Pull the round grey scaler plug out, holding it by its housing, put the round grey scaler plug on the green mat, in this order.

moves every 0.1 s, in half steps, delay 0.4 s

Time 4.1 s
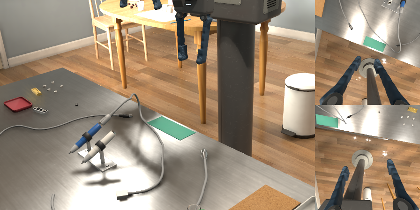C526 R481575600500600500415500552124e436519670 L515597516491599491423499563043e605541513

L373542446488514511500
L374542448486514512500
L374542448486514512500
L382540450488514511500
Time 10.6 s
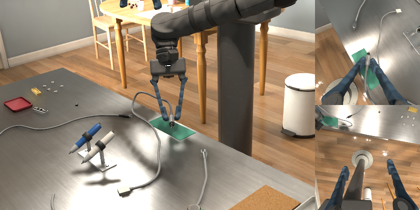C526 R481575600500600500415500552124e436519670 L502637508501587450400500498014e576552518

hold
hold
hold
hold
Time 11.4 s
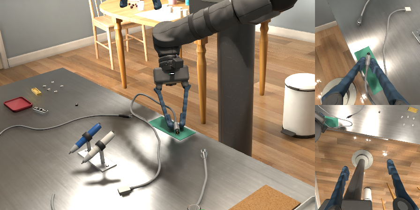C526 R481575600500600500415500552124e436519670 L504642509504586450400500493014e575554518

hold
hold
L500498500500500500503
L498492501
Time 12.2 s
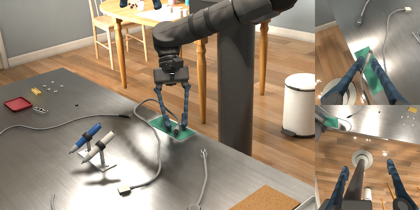C526 R481575600500600500415500552124e436519670 L504642509504586450400500493027e575554518

L498404513
L499392514
L500390513
L499408512
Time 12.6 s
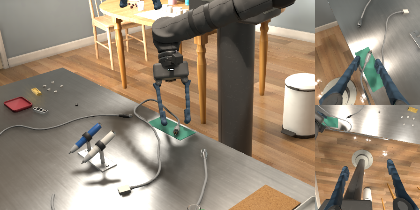C526 R481575600500600500415500552124e436519670 L504638509504586450400500493059e575551518

L500432509
L500462504
hold
hold
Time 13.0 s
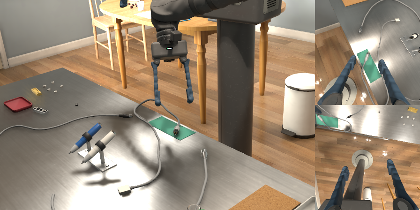C526 R481575600500600500415500552124e436519670 L503622512503586449400500493074e577541519

hold
hold
hold
hold
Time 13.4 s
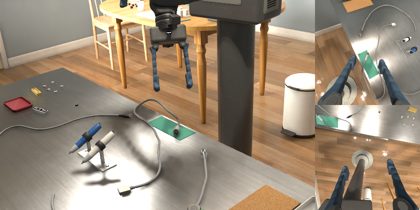C526 R481575600500600500415500552124e436519670 L504613513504586450400500493074e577535520

hold
hold
hold
hold
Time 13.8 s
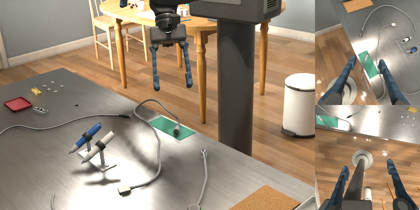C526 R481575600500600500415500552124e436519670 L504613513504586450400500493074e577535520

hold
hold
hold
hold
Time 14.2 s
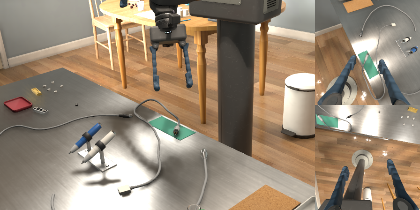C526 R481575600500600500415500552124e436519670 L504613513504586450400500493074e577535520

done
